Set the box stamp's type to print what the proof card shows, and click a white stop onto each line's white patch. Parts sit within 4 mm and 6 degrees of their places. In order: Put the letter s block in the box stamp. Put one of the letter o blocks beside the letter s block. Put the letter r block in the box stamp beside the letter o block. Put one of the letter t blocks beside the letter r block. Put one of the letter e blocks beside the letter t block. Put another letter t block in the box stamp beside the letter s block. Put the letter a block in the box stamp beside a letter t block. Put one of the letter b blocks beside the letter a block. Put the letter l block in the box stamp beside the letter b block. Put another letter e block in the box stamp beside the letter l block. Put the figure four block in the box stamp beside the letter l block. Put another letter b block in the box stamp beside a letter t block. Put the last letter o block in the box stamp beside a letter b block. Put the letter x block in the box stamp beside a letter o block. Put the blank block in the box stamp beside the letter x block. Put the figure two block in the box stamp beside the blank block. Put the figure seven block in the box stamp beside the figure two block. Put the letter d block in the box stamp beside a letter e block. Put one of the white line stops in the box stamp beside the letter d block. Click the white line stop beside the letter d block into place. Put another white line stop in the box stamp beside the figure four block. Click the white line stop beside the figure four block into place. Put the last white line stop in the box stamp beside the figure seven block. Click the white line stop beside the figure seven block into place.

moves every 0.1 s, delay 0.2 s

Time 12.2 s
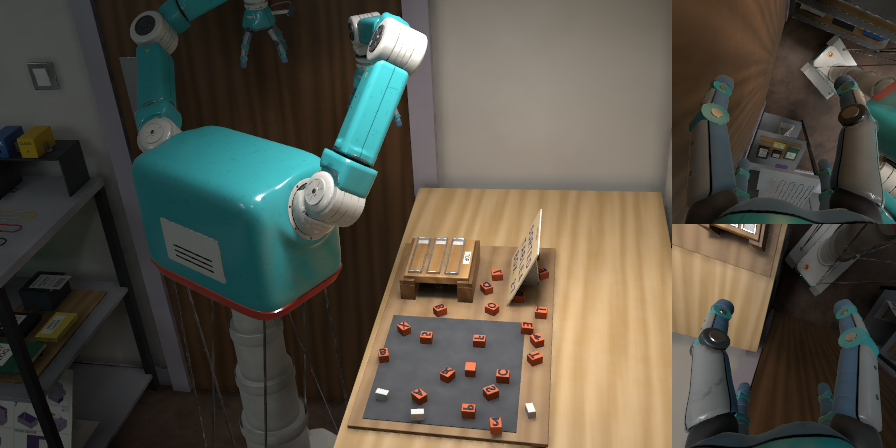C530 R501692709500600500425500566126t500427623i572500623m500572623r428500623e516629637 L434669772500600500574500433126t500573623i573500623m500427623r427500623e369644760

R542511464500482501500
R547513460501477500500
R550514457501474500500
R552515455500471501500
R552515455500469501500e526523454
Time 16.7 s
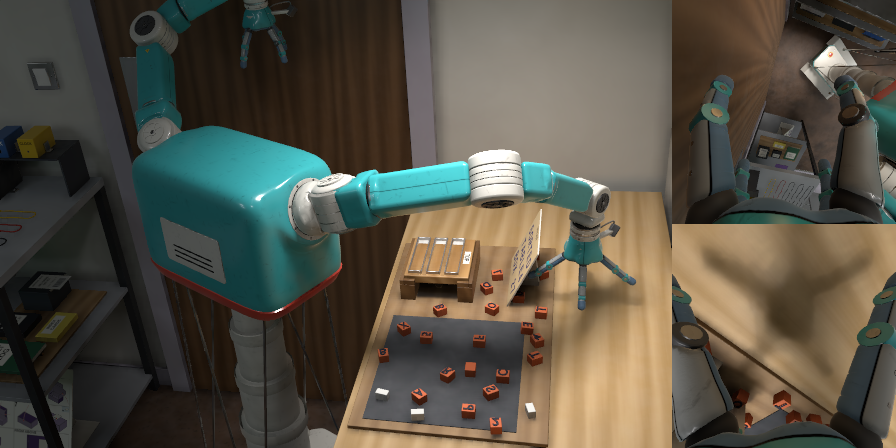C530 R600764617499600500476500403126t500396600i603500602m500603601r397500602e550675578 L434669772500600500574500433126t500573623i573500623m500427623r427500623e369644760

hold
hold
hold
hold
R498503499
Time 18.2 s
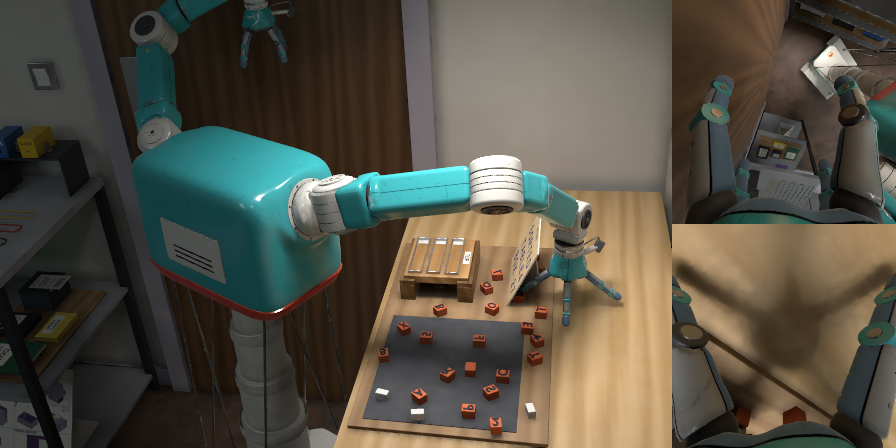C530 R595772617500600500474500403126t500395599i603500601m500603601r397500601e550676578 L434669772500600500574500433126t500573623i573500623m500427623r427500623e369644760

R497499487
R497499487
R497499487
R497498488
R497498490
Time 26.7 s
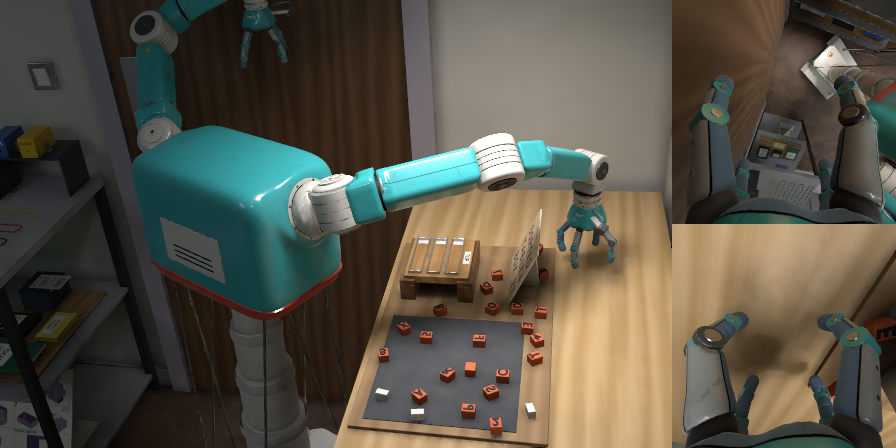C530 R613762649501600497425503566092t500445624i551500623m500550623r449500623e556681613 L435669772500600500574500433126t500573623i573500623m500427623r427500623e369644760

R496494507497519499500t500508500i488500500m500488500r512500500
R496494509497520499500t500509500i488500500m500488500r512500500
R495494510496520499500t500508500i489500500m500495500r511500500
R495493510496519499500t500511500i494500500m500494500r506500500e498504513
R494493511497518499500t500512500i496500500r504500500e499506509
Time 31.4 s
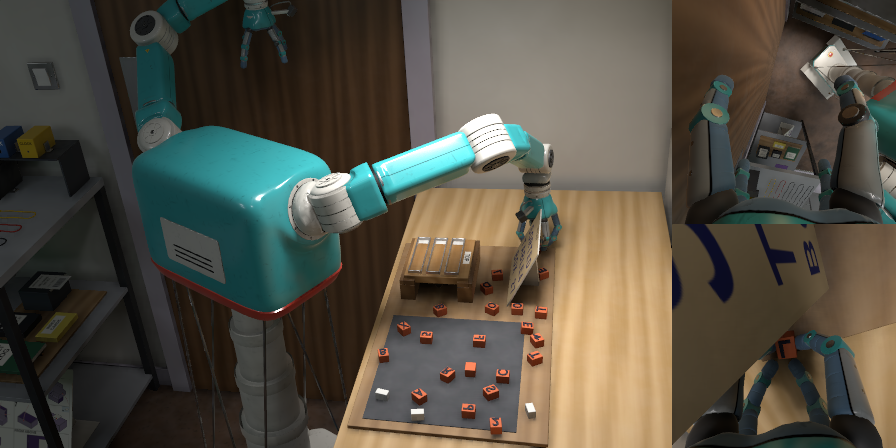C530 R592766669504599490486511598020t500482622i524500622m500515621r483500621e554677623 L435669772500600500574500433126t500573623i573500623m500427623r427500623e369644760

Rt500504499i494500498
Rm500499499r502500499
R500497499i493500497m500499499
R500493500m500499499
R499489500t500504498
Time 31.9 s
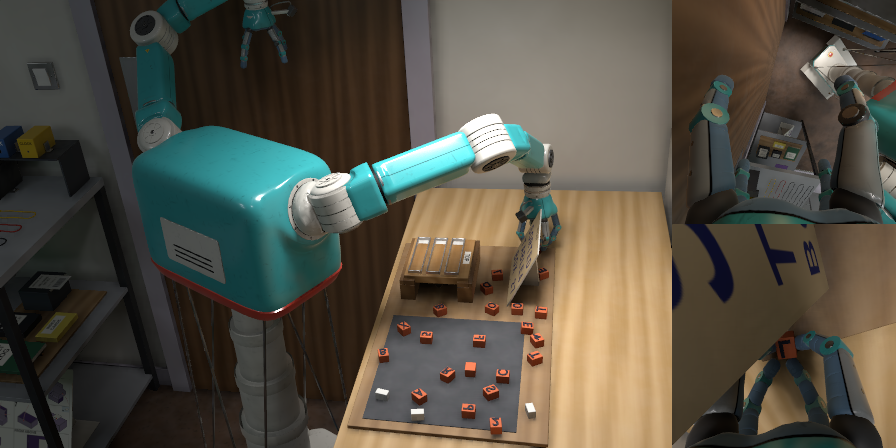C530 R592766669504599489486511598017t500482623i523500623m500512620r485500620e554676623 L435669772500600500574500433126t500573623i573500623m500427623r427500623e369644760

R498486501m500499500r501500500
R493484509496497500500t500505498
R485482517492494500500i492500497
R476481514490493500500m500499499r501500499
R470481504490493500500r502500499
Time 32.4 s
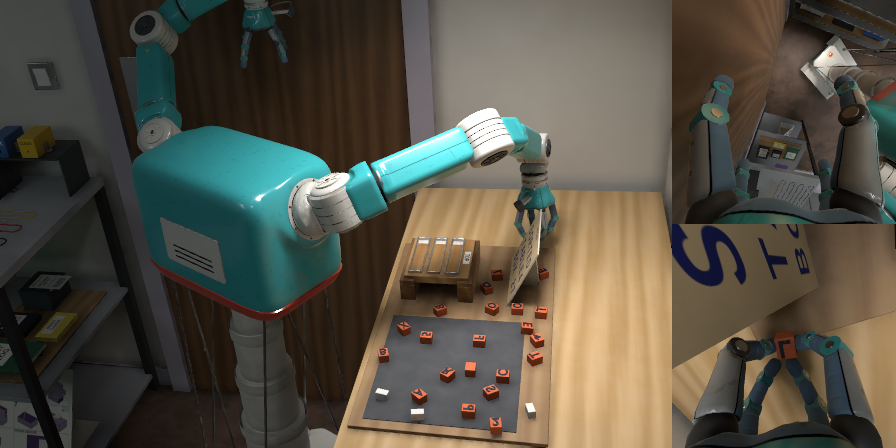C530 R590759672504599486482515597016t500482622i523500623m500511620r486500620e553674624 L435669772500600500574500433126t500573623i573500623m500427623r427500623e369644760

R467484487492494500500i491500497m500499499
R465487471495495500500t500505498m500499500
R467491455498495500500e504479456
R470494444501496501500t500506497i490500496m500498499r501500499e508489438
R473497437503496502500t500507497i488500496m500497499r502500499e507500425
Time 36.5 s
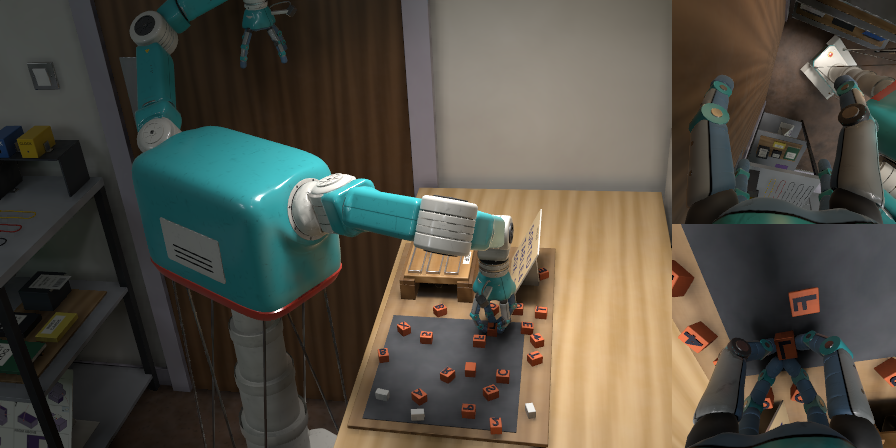C530 R553766595500600493465506594012t500482623i523500623m500508618r490500619e524674544 L434669772500600500574500433126t500573623i573500623m500427623r427500623e369644760

R500497500t500496500i504500500m500505501r495500501
R500494500m500504500r496500500
R500490500t500497500i501500500m500507501r495500501
R502487499500498501500t500496500i501500500m500511503r491500502
R512482497503487503500t500492500i503500500m500515503r486500503
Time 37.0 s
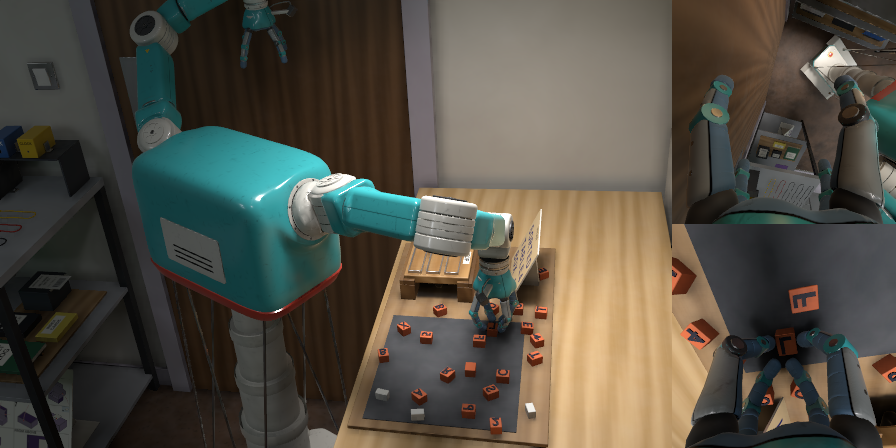C530 R553764596500600494465506594022t500478623i528500623m500513619r485500619e524674544 L434669772500600500574500433126t500573623i573500623m500427623r427500623e369644760

R524479496505475504500m500513503
R535484497507466505500i502500500m500509502r491500502
R543491500509460506500m500505501
R546496507510456505500r497500501
R546499515510454503500m500502500
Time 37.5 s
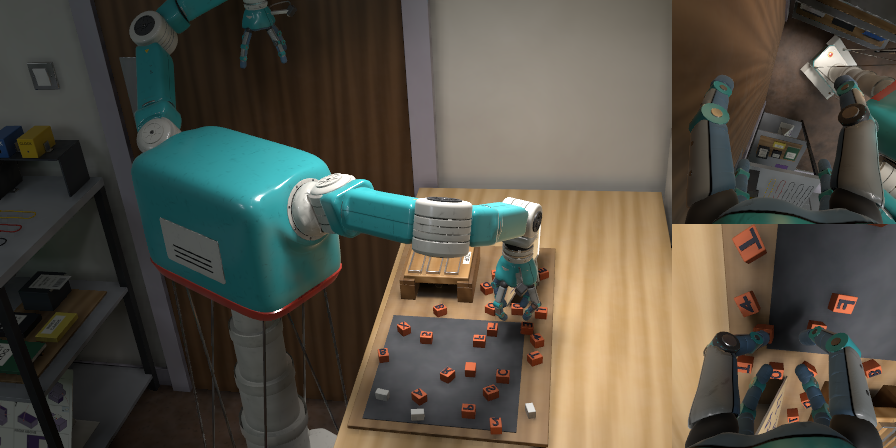C530 R568756594493600503426493566046t500469623i531500623m500529623r471500623e525674545 L434669772500600500574500433126t500573623i573500623m500427623r427500623e369644760

R544501525510452501500
R541503537510449499500
R536504549509448498500
R529503559506450497500
R520503561504455497500e525508561
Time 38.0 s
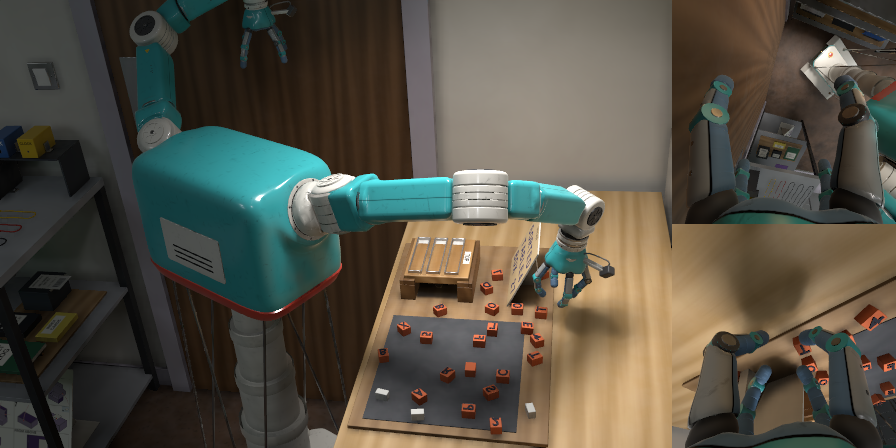C530 R589757608485598510402486489048t500469623i531500623m500531623r470500623e541673562 L434669772500600501574500433126t500573623i573500623m500427623r427500623e369644760

R512503559503460498500
R505503550502469498500
R499506535500479498500
R498504519500487498500
R498501507
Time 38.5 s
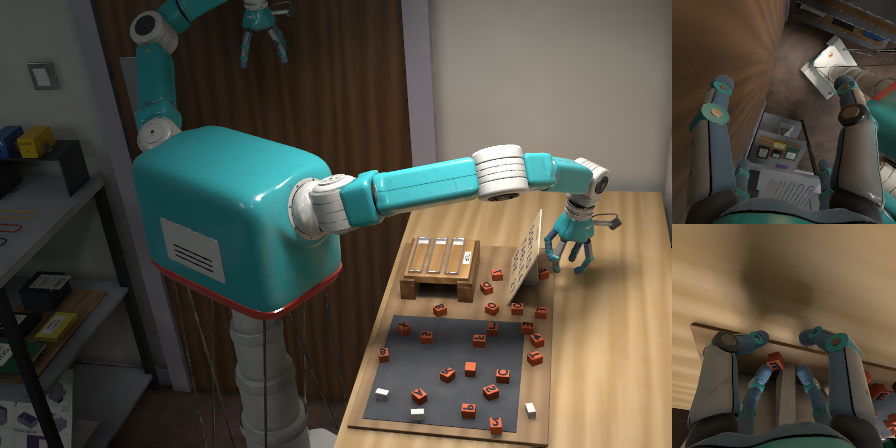C530 R598760638483598504434491425048t500469623i531500623m500531623r470500623e555678593 L435669772500600500574500433126t500573623i573500623m500427623r427500623e369644760

hold
hold
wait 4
R500498498
hold
hold
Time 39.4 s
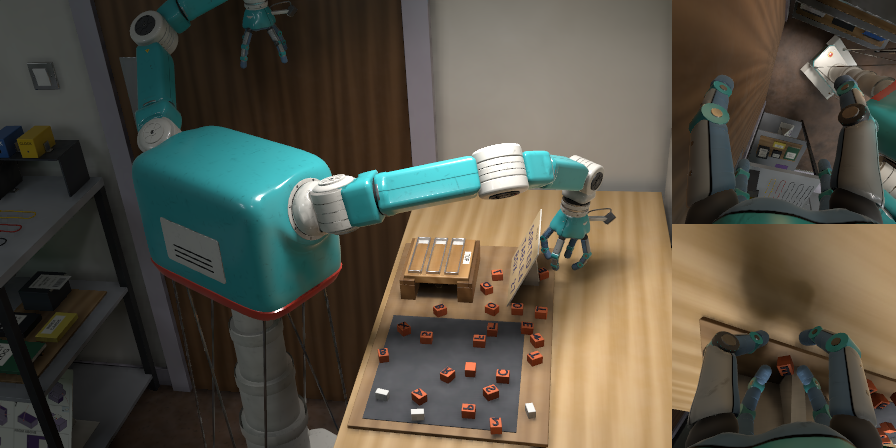C530 R598761641484599502440492420048t500469623i531500623m500531623r470500623e556679597 L435669772500600500574500433126t500573623i573500623m500427623r427500623e369644760

hold
R496502499
R493506498
R491509497
R490509498
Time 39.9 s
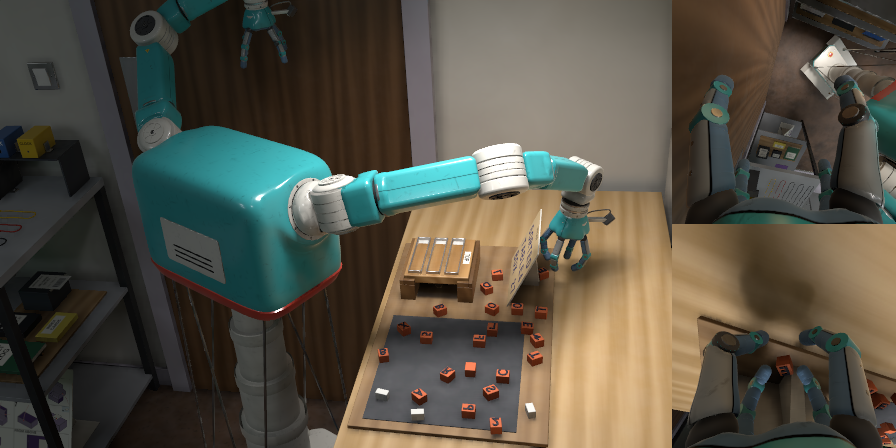C530 R597762641484599502440492421048t500469623i531500623m500531623r470500623e556679596 L435669772500600500574500433126t500573623i573500623m500427623r427500623e369644760

R491507498
R493505498t500503500i496500500m500496500r504500500
R496503499t500511500i488500500m500489500r512500500
Rt500511500m500489500
Rt500501500i497500499m500498500r503500499
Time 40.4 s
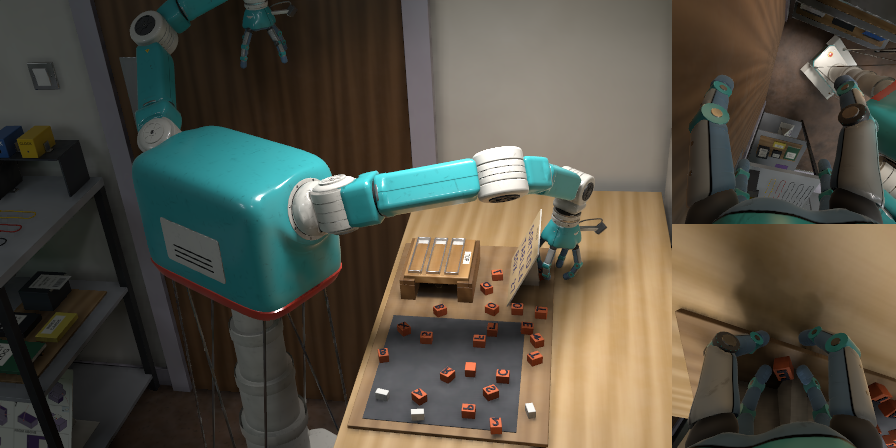C530 R593766640484599502440492421042t500473623i527500623m500528623r473500623e556680594 L435669772500600500574500433126t500573623i573500623m500427623r427500623e369644760

R499499499t500504498i492500497m500492497r508500497
Rt500506497i489500495m500488495r512500495
Rt500509497i488500495m500486495r513500495
Rm500488495
Rt500502499
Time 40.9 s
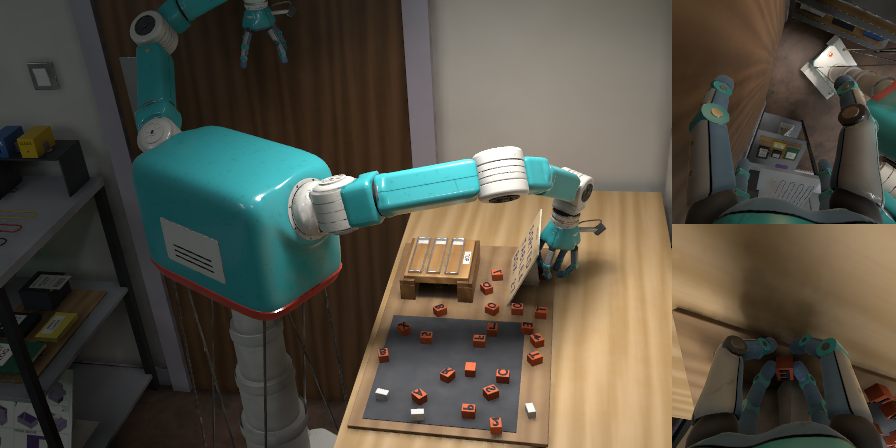C530 R593766640484599502440492420026t500482621i515500620m500521622r481500622e556680594 L435669772500600500574500433126t500573623i573500623m500427623r427500623e369644760

Ri499500500
hold
hold
hold
hold
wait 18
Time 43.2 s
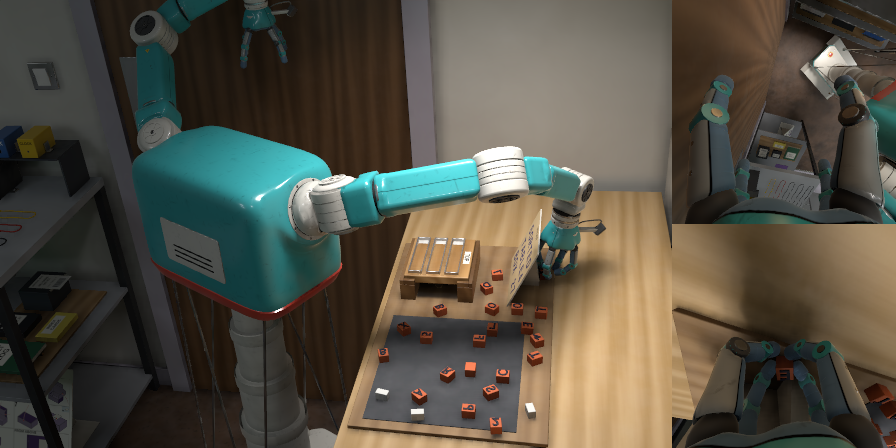C530 R593766640484599502440492421023t500485619i510500618m500521622r481500622e556680594 L435669772500600500574500433126t500573623i573500623m500427623r427500623e369644760

R502496500
R505492500
R508489501
R511486499
R512486487501497500500
R511487471502493501500
R504489455503489501500
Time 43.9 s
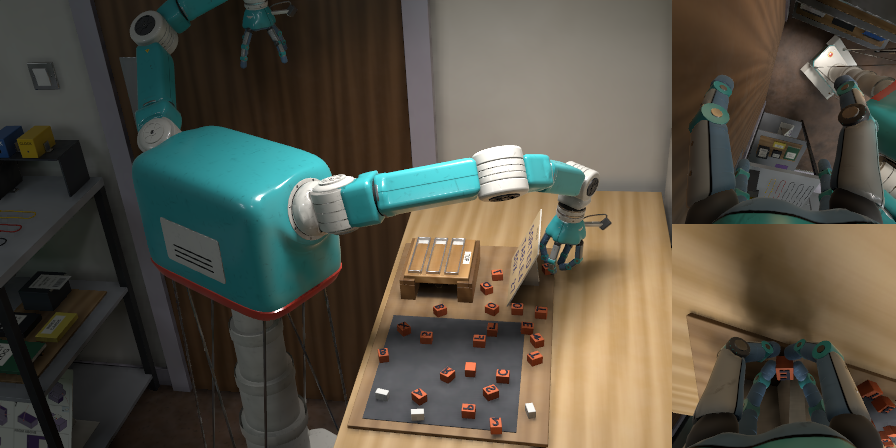C530 R597762639484599502440492420023t500485619i510500618m500521622r481500622e555679594 L435669772500600500574500433126t500573623i573500623m500427623r427500623e369644760

R496490445503487501500
R486492438503485500500
R477493435503483500500
R467494438502483499500
R460494443500484497500
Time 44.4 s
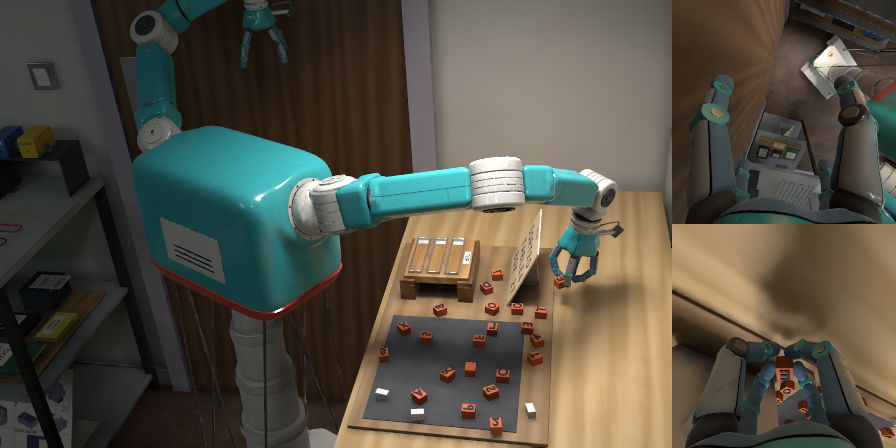C530 R596757615482598503458495409023t500485619i510500618m500521622r481500622e550676576 L435669772500600500574500433126t500573623i573500623m500427623r427500623e369644760

R454496449499485496500
R451500454499487496500e453498451
R453504462499489496500e455502460
R457507470498491496500e460501470
R468507479498494497500e471500481
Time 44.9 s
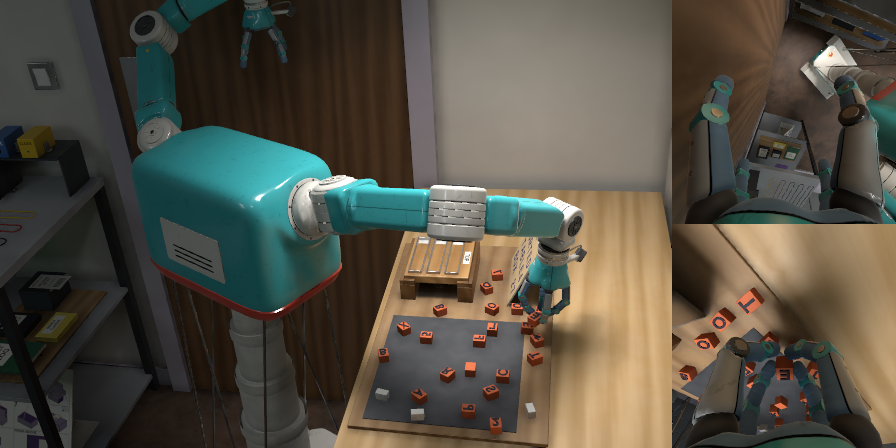C530 R570756584489599498488497401023t500485619i510500618m500521622r481500622e522672543 L434669772500600500574500433126t500573623i573500623m500427623r427500623e370644760

R479506488499496498500
R490503494
hold
R499499500
hold
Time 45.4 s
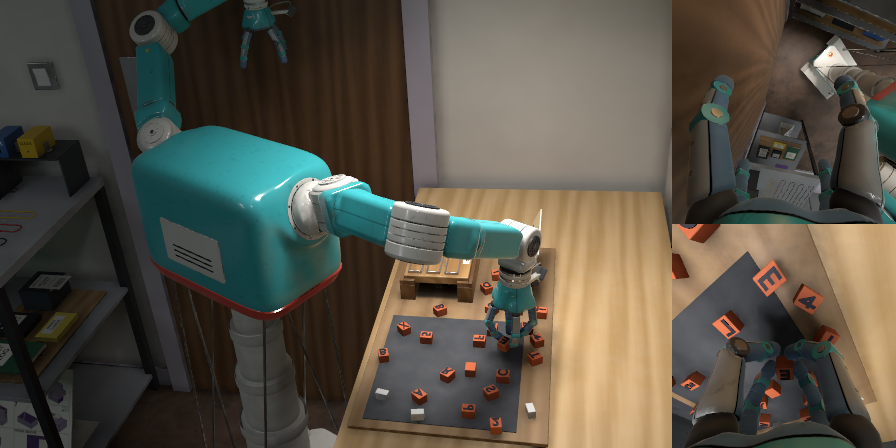C530 R557760576494600495497495400023t500485619i510500618m500521622r481500622e512672537 L434669772500600500574500433126t500573623i573500623m500427623r427500623e369644760

hold
hold
R500503499
R500507499
R500509500
R500510500
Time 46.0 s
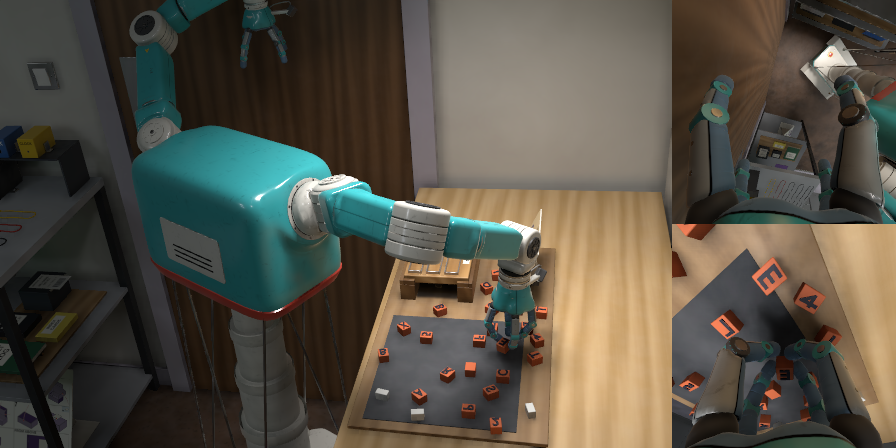C530 R557762576493600495496495400023t500485619i510500618m500521622r481500622e513672538 L434669772500600500574500433126t500573623i573500623m500427623r427500623e369644760

R500509500
R500506500
hold
R499500500
hold
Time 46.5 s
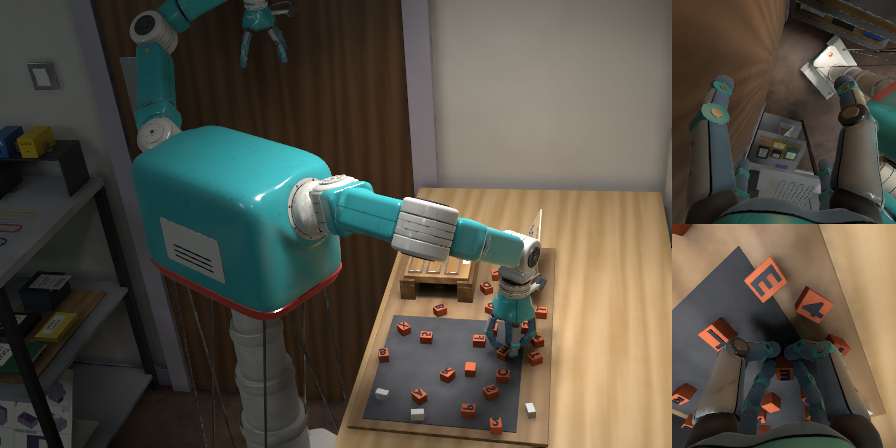C530 R557766576493600495496495400023t500485619i510500618m500521622r481500622e516672539 L434669772500600500574500433126t500573623i573500623m500427623r427500623e369644760

hold
R500499499
hold
hold
hold
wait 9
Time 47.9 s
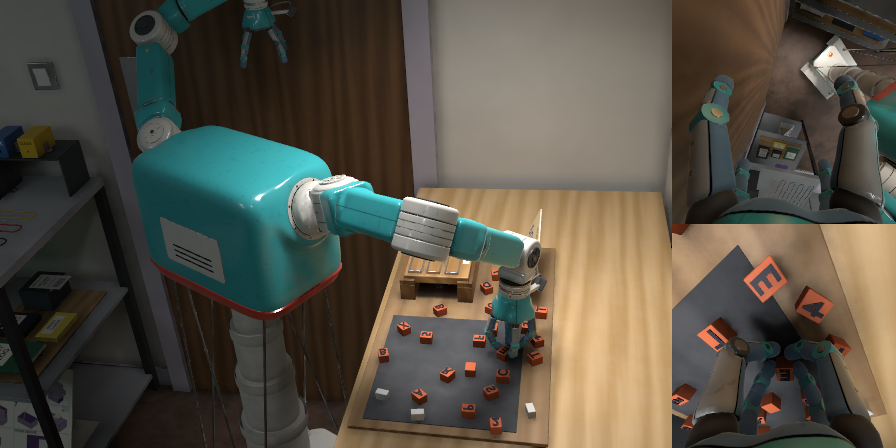C530 R557766576493600495496495400023t500485619i510500618m500521622r481500622e516672539 L434669772500600500574500433126t500573623i573500623m500427623r427500623e369644760

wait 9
R500499501i501500500m500489495
R501499501t500496502i505500502m500494498r505500498
R501499501t500492503i512500504m500501500r497500500
Rt500489503i515500505m500505501r493500501
R500496500t500492502r493500501
R500494500m500504501r494500501
R499491499m500502500r498500500
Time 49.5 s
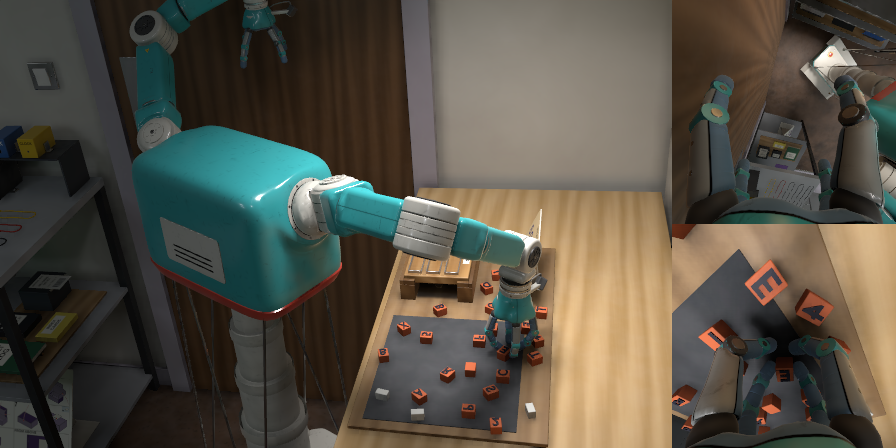C530 R558766577493600495496495400034t500477622i521500622m500524623r477500623e516672539 L434669772500600500574500433126t500573623i573500623m500427623r427500623e369644760

R500486499501500499500
R500480499502500498500i501500500
R500476498503500496500e479501489
R500478498503500496500e480504489
R500483498503500497500
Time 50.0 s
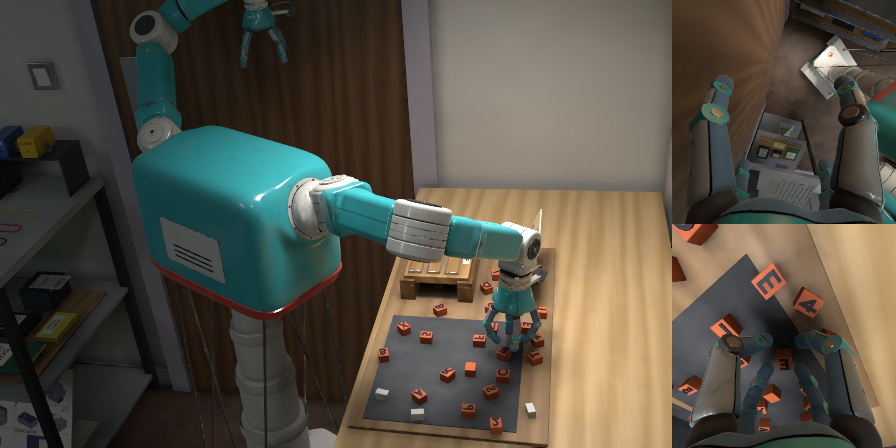C530 R558760576495600496496496400039t500474623i526500623m500526623r474500623e512671537 L435669772500600500574500433126t500573623i573500623m500427623r427500623e369644760

R500491499502500498500
R500496500
hold
hold
hold
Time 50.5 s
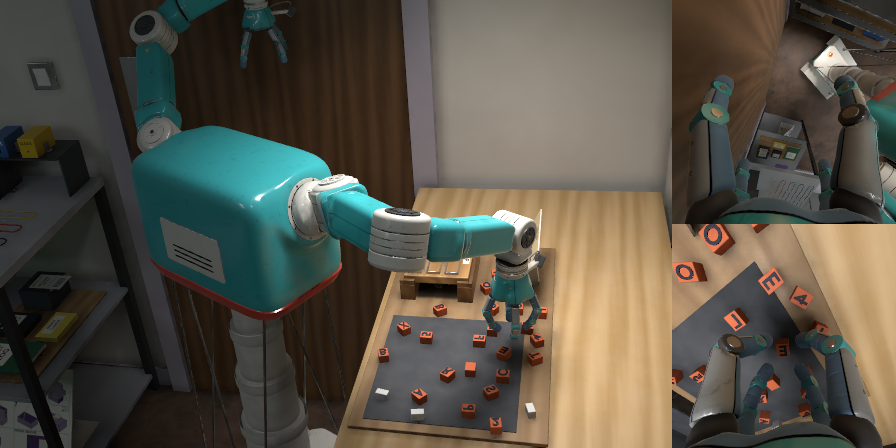C530 R558753576500600500496500400039t500474623i526500623m500526623r474500623e505673534 L434669772500600500574500433126t500573623i573500623m500427623r427500623e369644760

hold
R500500500
hold
hold
R500499500
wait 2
B500500498
B499500495
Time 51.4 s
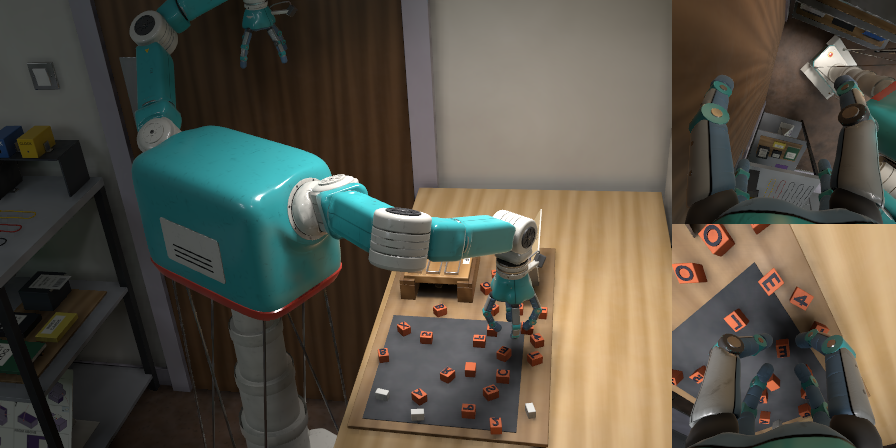C530 R558753576500600500496500400039t500474623i526500623m500526623r474500623e505673534 L434669772500600500574500433126t500573623i573500623m500427623r427500623e369644760

B498500490
B498500487
B499499489
hold
hold
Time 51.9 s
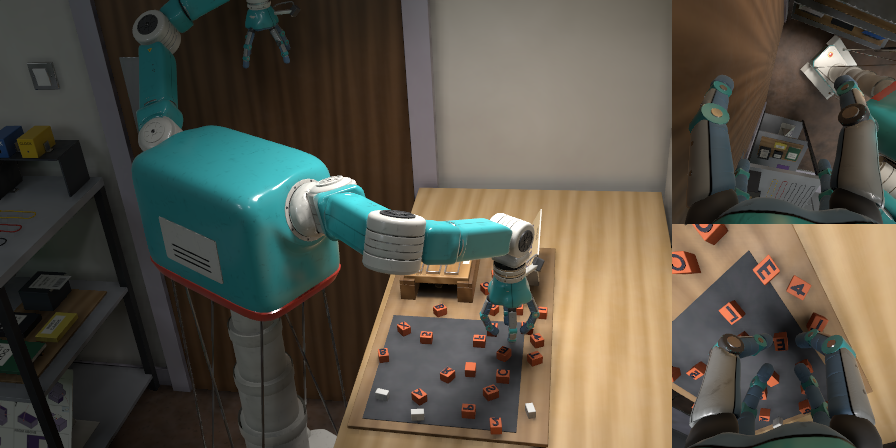C530 R556753573500600500494500400039t500474623i526500623m500526623r474500623e502673532 L437669771500600500573500432126t500573623i573500623m500427623r427500623e371644761

hold
hold
hold
hold
B500500500
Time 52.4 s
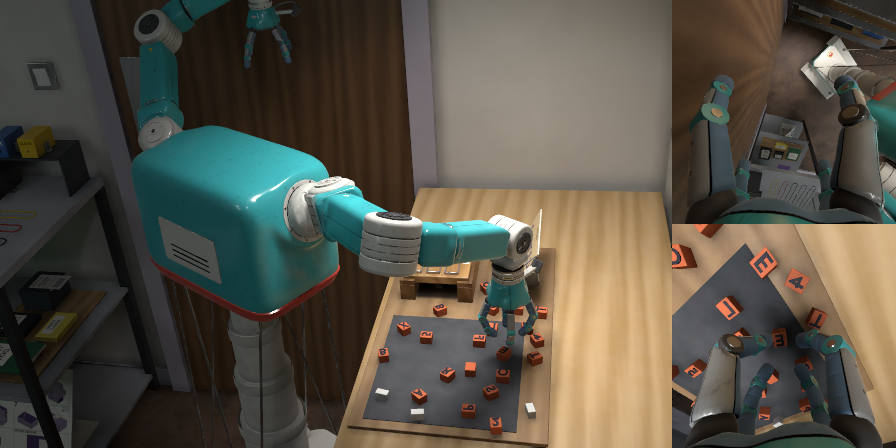C530 R555753572500600500493500400039t500474623i526500623m500526623r474500623e501673531 L437669771500600500572500431126t500573623i573500623m500427623r427500623e372644761

hold
hold
hold
hold
hold
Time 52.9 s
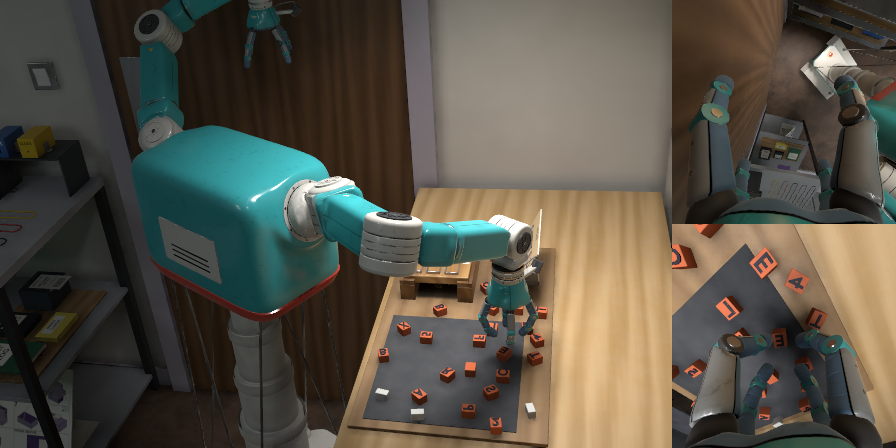C530 R555753572500600500493500400039t500474623i526500623m500526623r474500623e501673531 L437669771500600500572500431126t500573623i573500623m500427623r427500623e372644761

hold
hold
hold
hold
hold
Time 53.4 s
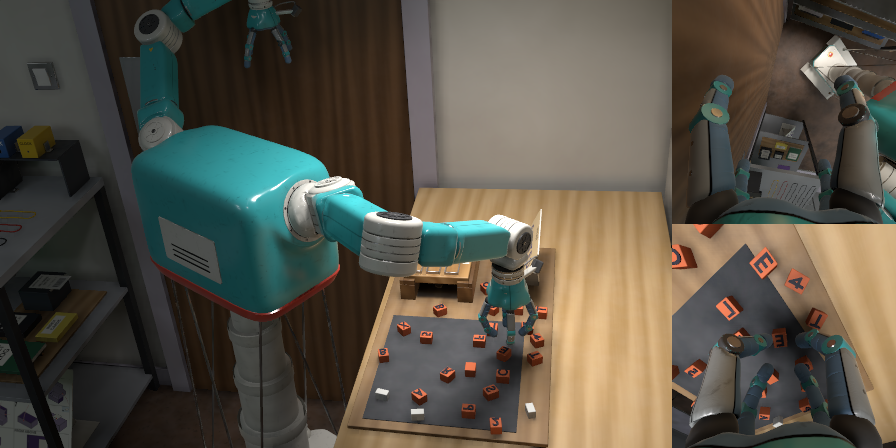C530 R555753572500600500493500400039t500474623i526500623m500526623r474500623e501673531 L437669771500600500572500431126t500573623i573500623m500427623r427500623e372644761

hold
hold
hold
hold
hold
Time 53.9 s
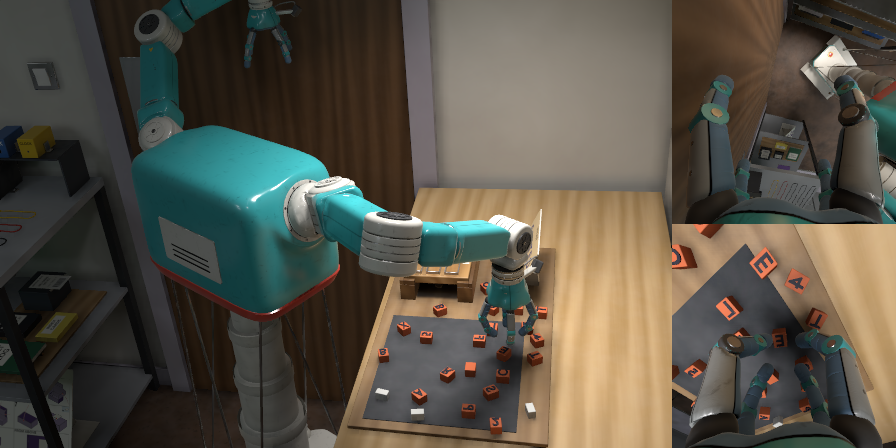C530 R555753572500600500493500400039t500474623i526500623m500526623r474500623e501673531 L437669771500600500572500431126t500573623i573500623m500427623r427500623e372644761

R501498499
R502498499
hold
R501499500
hold
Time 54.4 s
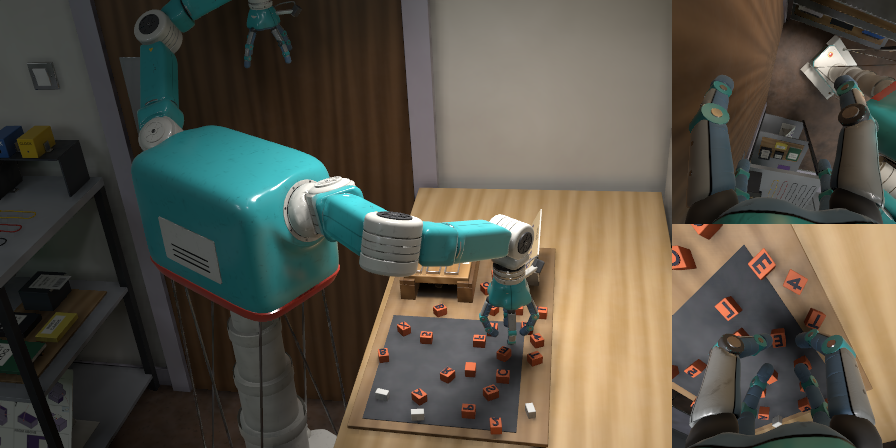C530 R556753572500600500493500400039t500474623i526500623m500526623r474500623e501673532 L437669771500600500572500431126t500573623i573500623m500427623r427500623e372644761

hold
hold
B498500496
B491500484
B483500467
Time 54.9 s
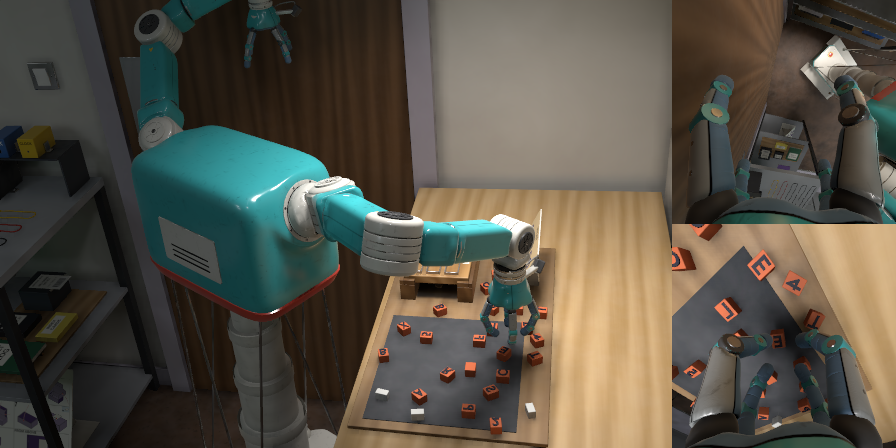C530 R556753572500600500493500400039t500474623i526500623m500526623r474500623e502673532 L437669771500600500572500431126t500573623i573500623m500427623r427500623e372644761

R496498496500500500500 L497497496 B475500450
R497499496 L499497497 B469500436
R499499498 L501499499 B466499425
B465499418
R500499500 B467499417
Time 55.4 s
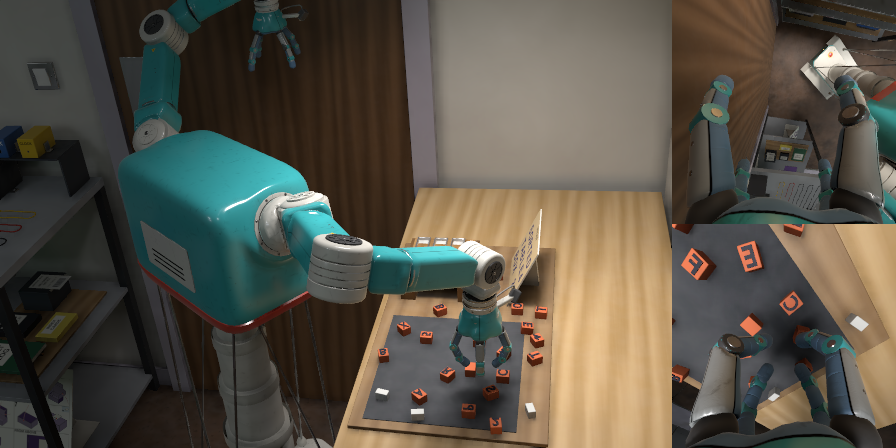C530 R536753547500600500481500402039t500474623i526500623m500526623r474500623e481672517 L443668760500600500563500423126t500573623i573500623m500427623r427500623e376644759

B471498423
B478497432
B487496446
R501499501
R502499502 L501500502
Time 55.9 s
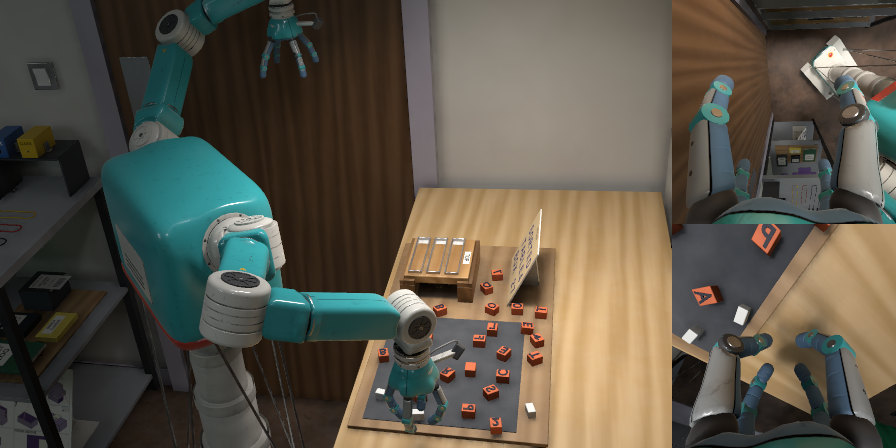C530 R502753514500600500461500408039t500474623i526500623m500526623r474500623e437672495 L456668742500600501546500411126t500573623i573500623m500427623r427500623e391644754

R502498503 L499500502
hold
R498499499
L499498500
hold
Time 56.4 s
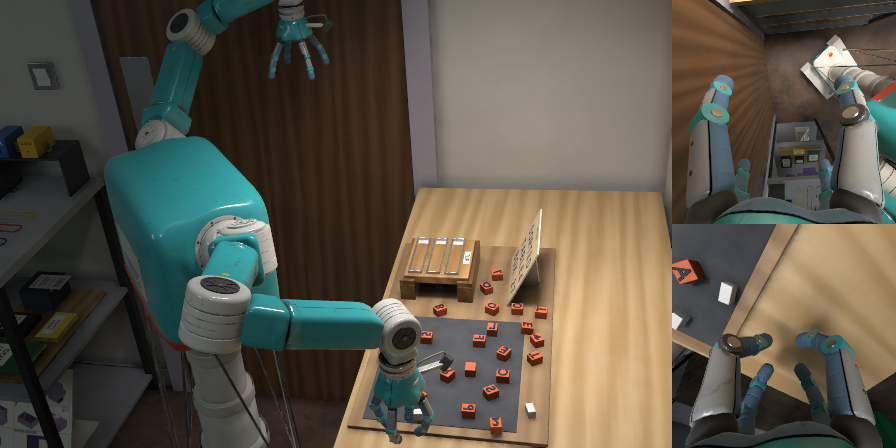C530 R500753513500600500459500409039t500474623i526500623m500526623r474500623e435672494 L458669741500600500544500410126t500573623i573500623m500427623r427500623e394644755

hold
hold
R509499507500490500500t500497500i503500500m500502500r498500500 B500500500
R521500515499478499500t500494500i506500500m500506500r494500500
R532500521498468499500t500494500
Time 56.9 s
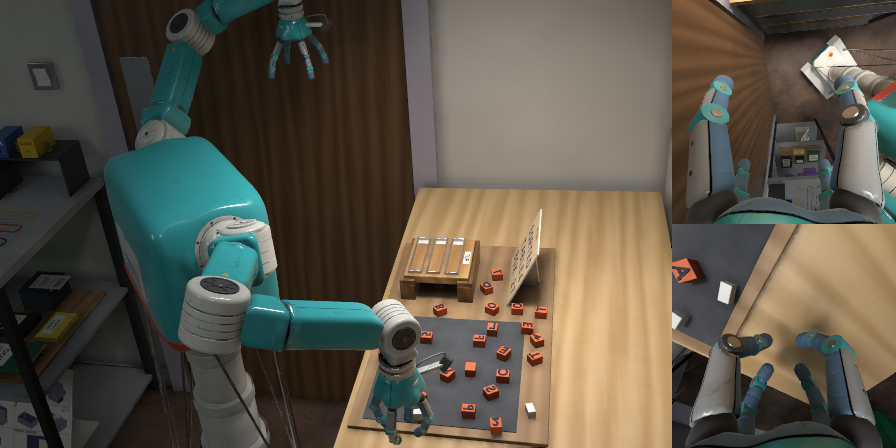C530 R501753514500600500464500407040t500474623i526500623m500527623r473500623e437672495 L458668741500600500544500410126t500573623i573500623m500427623r427500623e394644755

R536500525498462500500
R540501529498457500500
R543502531498455500500
R544503531497454500500
R542504530497455500500
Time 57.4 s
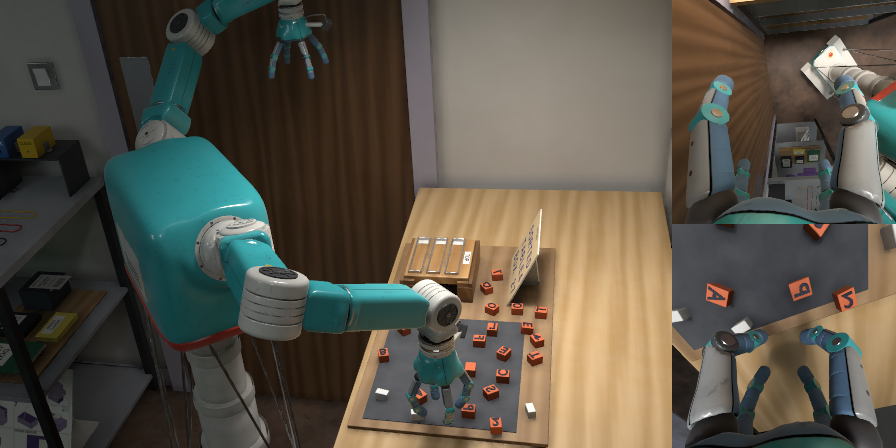C530 R520754526501600497528497404051t500468623i532500623m500532623r468500623e456672497 L458669741500600500544500410126t500573623i573500623m500427623r427500623e394644755

R537505527497460501500
R531506522497465501500e535502524
R523506516498474501500
R514505510498483501500
R505503504499492500500
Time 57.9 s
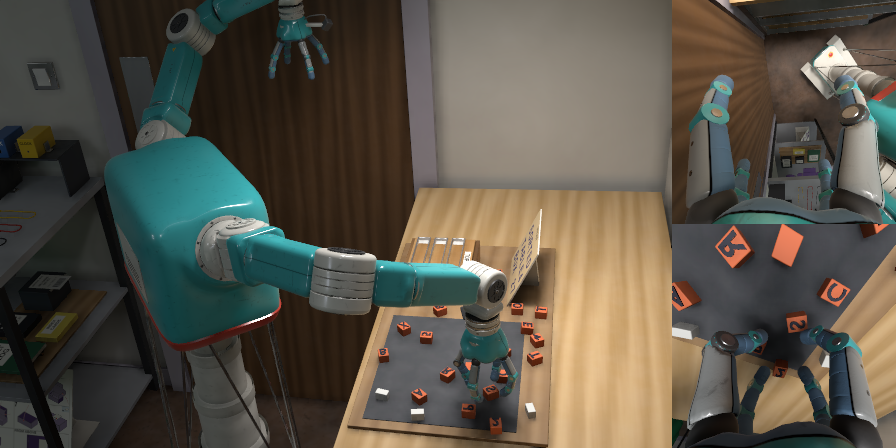C530 R541757540503600493586494449051t500468623i532500623m500532623r468500623e482673509 L459669742500600500544500410126t500573623i573500623m500427623r427500623e394644755

hold
hold
R499499499500500500500
hold
hold
